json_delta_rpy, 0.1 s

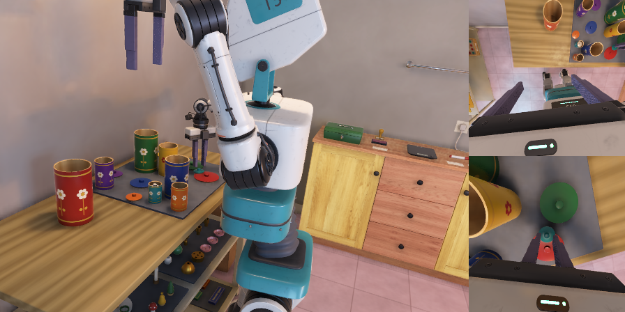R 387 -491 61, -4 4 -100, -63 -77 0, 31. L 360 97 554, 0 0 -100, 0 -100 0, 128. Base. Camera -73 972 676, 19 -92 -35, -97 -24 9

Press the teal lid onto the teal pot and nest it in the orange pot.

{}
